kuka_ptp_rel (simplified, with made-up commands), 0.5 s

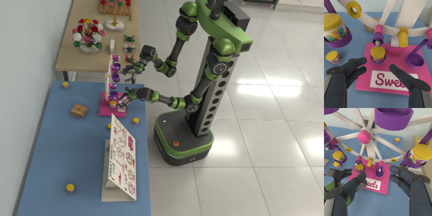R joints -18 11 134 19 -92 101, 571 -72 232, 74 -13 -66, -7 -99 12, 51, tips 0 -35 146, 12 33 146, -12 34 147. L joints -12 9 106 43 -77 68, 634 20 87, 73 -20 -65, -33 -94 -8, 50, tips 0 34 145, 12 -33 146, -12 -33 147. Torso joints 470. Base. Camera 1037 1303 1495, -34 -59 -73, -92 38 13

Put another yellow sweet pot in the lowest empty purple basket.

R: GRIP(51.7)
L: PTP_REL {A1 1.84, A2 -1.30, A3 7.23, A4 -10.27, A5 -12.91, A6 -21.60}
L: GRIP(51.7)
